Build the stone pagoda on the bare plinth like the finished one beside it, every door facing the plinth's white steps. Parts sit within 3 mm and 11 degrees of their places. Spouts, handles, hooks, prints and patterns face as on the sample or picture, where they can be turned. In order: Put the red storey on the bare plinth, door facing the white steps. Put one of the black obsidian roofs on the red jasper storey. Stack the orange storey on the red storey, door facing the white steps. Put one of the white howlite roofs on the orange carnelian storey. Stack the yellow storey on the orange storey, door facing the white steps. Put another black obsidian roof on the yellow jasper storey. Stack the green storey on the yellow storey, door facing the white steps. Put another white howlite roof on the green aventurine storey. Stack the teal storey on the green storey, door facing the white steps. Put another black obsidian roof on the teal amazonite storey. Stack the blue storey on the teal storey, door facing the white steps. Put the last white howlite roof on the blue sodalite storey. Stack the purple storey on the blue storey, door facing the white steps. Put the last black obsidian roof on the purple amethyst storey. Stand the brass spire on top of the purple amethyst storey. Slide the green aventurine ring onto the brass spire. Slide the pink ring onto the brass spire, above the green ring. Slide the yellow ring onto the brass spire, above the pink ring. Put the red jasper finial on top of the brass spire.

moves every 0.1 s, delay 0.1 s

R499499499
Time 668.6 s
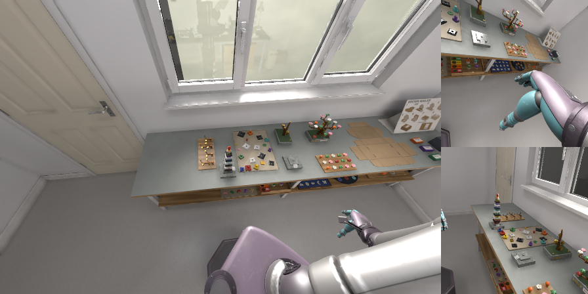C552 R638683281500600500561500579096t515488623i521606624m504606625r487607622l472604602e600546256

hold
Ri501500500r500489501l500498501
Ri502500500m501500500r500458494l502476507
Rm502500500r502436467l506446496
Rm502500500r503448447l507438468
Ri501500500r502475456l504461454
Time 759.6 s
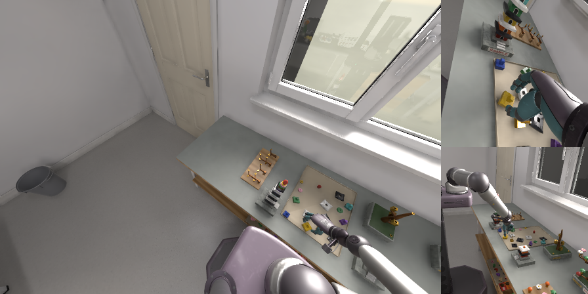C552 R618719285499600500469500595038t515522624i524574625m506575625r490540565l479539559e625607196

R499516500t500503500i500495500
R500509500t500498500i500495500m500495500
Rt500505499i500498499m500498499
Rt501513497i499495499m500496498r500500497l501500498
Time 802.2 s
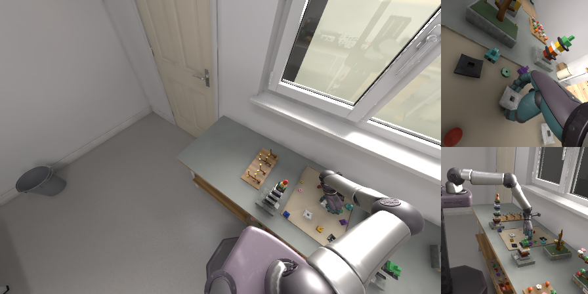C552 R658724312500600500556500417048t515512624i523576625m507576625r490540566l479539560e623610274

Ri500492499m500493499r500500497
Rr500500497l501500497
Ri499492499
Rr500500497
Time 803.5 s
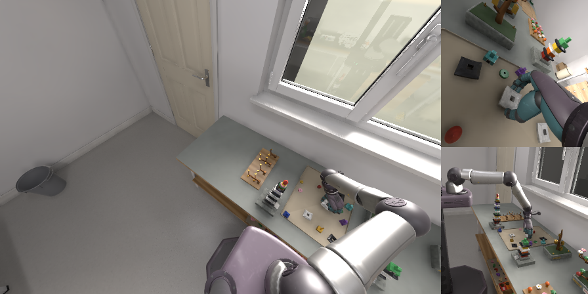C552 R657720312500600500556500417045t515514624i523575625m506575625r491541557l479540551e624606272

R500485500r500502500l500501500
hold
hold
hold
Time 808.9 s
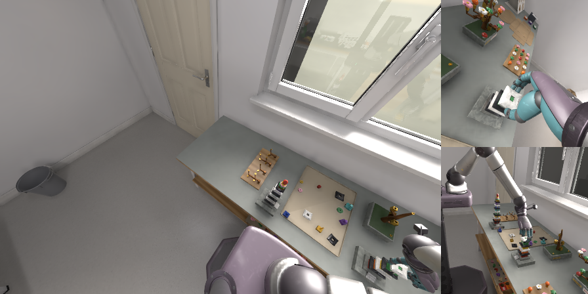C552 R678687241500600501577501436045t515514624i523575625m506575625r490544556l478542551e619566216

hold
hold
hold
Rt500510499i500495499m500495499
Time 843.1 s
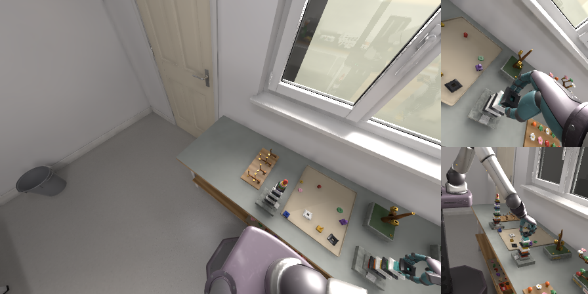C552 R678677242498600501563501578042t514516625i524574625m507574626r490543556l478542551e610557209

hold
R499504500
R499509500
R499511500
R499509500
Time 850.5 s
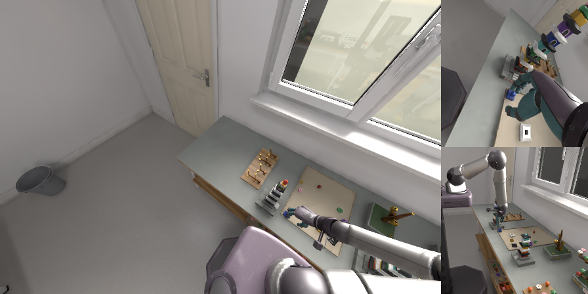C552 R595708290500600500438500578038t515520624i524573625m507573625r490540566l478539560e627579230

hold
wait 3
R499497502
R498495506
R496499514500497500500
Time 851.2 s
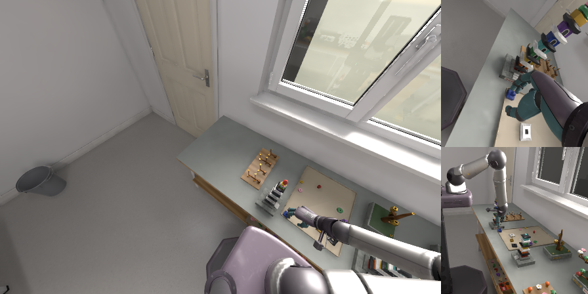C552 R595707290500600500438500578038t515520624i524573625m507573625r490540566l478539560e627578231

R495506522500495500500
R495514526500493500500
R495519526500493500500
R496518518
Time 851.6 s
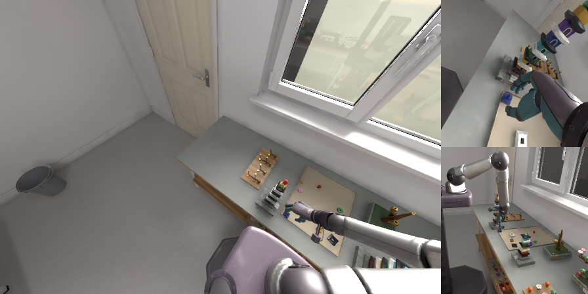C552 R594711297500600500433500574038t515520624i524573625m507573625r490540566l478539560e628581240

R497515511
hold
hold
hold
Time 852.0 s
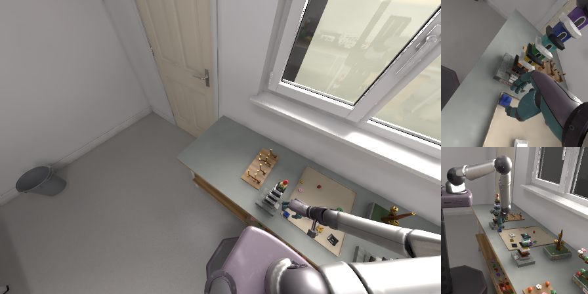C552 R593714300500600500432500573038t515520624i524573625m507573625r490540566l478539560e629585244

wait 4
R499503500500501500500t500505500i500496500m500495500
R499507501500502500500
R499511501i500496500m500495500
R499513501t500504500i500496500m500495500
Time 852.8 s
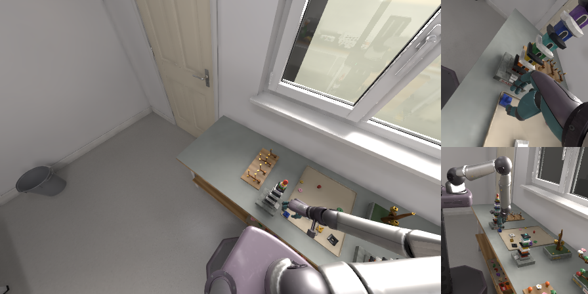C552 R593716301500600500432500574030t515524624i524570625m507569625r490540566l478539560e630587243

R499512500t500503500i500496500
R499510499t500501500i500499500m499500500
Rt500504499i500499500m500498499r500500499l500500499
R499503499500501500500t500502500i500498500m500499500r499500500l501500500
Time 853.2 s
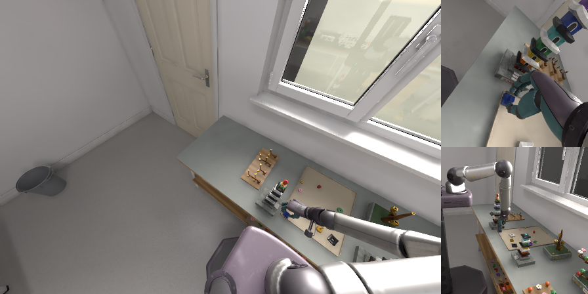C552 R593719301500600500433500574024t515527624i524566625m506566625r490540566l478539560e630591243

Rt500503500i500498500m500497500r500500499l500500499
Ri500496500m500497500r500500501l501500500
Rt500503500i500496500m500496500
Rt500503500i500496500
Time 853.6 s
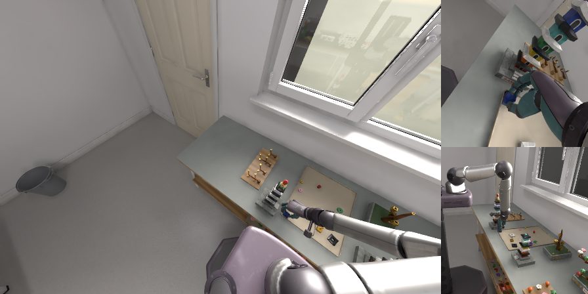C552 R593720301500600500433500575018t515530624i524564625m506563625r490540566l479539559e631592243

Ri500500499m500499500r500500499
Rt500506498i500499499m500497498r500500497l500500498
Rt501511497i499497499m500495498
Rr500500497l500500497
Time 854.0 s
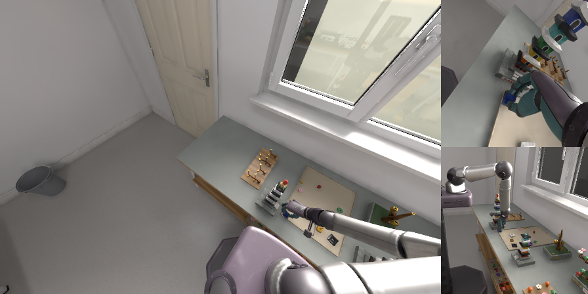C552 R593720301500600500433500575015t515532624i524561624m506563625r490540565l479539558e631592243

Rt501510497r500500497
Rm499494497r500500497l501500498
Rr500500497l501501498
Rr500500497l500501498
hold
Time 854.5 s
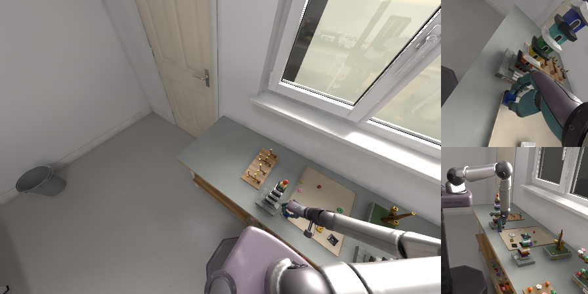C552 R593720301500600500433500575014t515533624i523560625m506563625r491540560l479540554e631592243

Rr500501497l500500498
R502500499
R505500498l500501498
R509499496
R512499494r499501499l500501499
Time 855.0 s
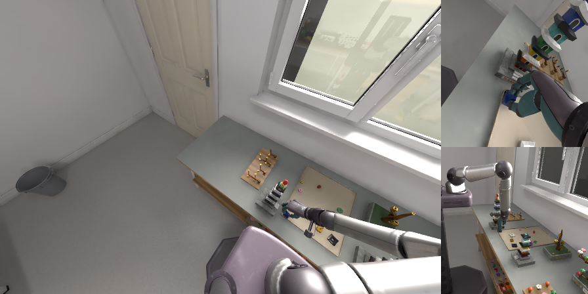C552 R594720300500600500433500575014t515533624i523560625m506563625r491541557l479541552e631591243

R513500494
R512500494e499496499
R509500496r500502499
hold
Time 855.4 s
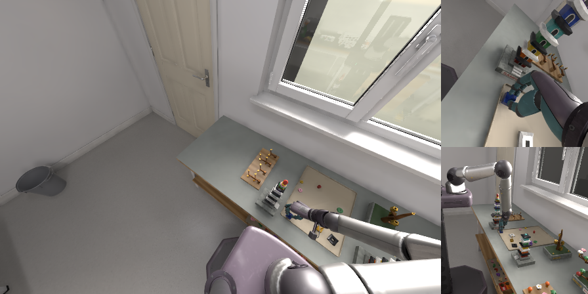C552 R598720299500600500433500575013t516533624i523559624m506564625r490541557l478541552e631590242

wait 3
Rt500507498i500500499m500495498r500500501
Rt500499499i501506500m500501499r500498503l500500501
Rt500490501i501512502m500507500r500499505l501498505
R499499499t499487501i501513502m500509500r500498505l501498507
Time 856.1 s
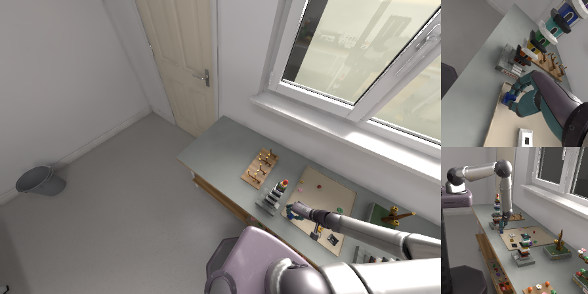C552 R599720299500600500433500575015t516533623i523562624m506564625r490542558l478541552e630590242

R499499499r500499504
Rr500500502l500499504
Rt500498500r500500502l500500502
Rr500500502l500500501
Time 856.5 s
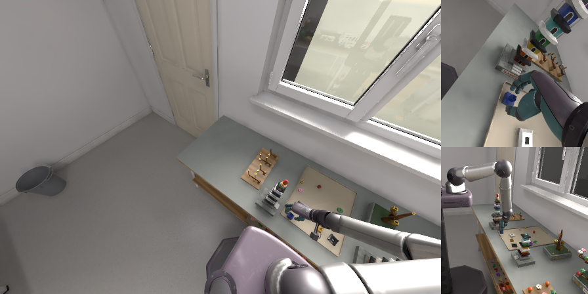C552 R599720298500600500433500575037t515521624i524573626m506573625r490541563l479539559e630590242

Rr500500502
Rr500500502
hold
Rr500499501
R499496500
R499491500
R499486499
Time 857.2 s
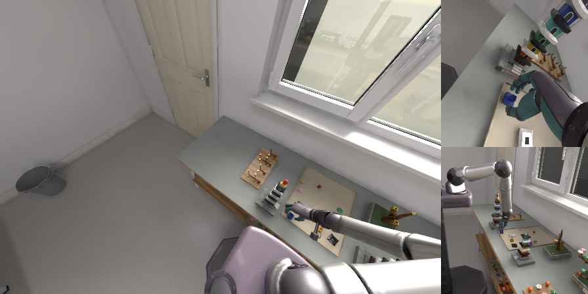C552 R599720298500600500433500575037t515521624i524573626m506573625r490540566l479539560e630589242

R499484499
R500486499
hold
hold
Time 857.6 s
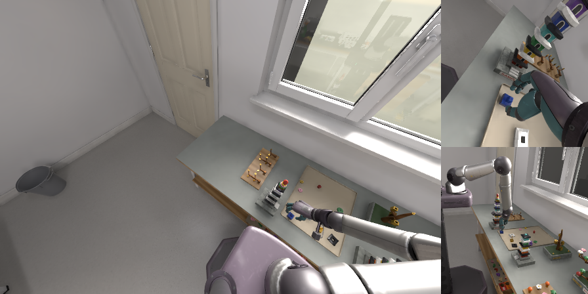C552 R599715298500600500433500575037t515521624i524573626m506573625r490540566l479539560e629585241

hold
hold
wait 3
R499505500500499500500
R499511500
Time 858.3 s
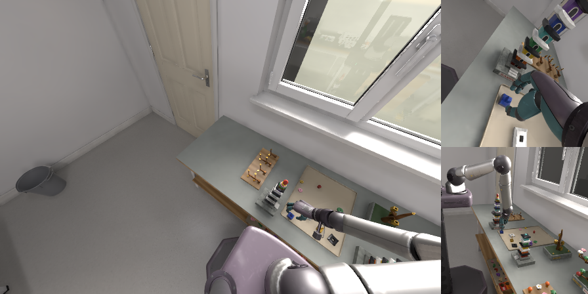C552 R599714298500600500433500575037t515521624i524573626m506573625r490540566l479539560e629584241

R499519500
R499523500500499500500t500505500i500494500m500495500
R499521500
R499516500t500505500i500493500m500495500
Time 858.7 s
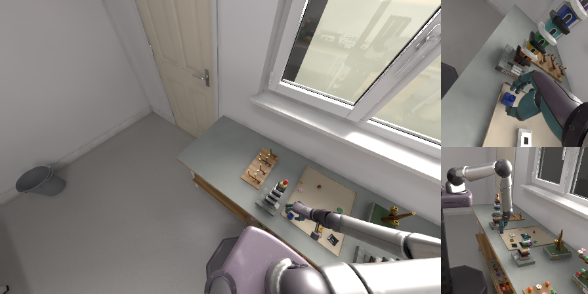C552 R599721299499600499432500574030t515524624i524569626m506570625r490540566l479539560e630591243

R499509500t500505500i500493500m500495500
Rt500499500i500496500m500495500
Rt500502500m500499500
Rt501510498i499496498m500498499r500500499l500500499
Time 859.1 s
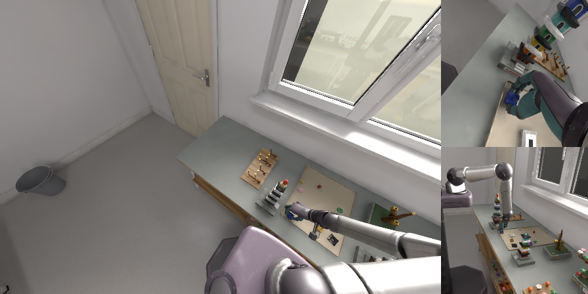C552 R599723299500600500432500574027t514523625i524565626m506566626r490540566l479539560e631593243

Rt502518496i499493498m500496498r500500497l500500497
Rt502521494i498491497m500493497l501500497
R499495499r500500497
R499489499i498488497m500491497r500500497l501501498
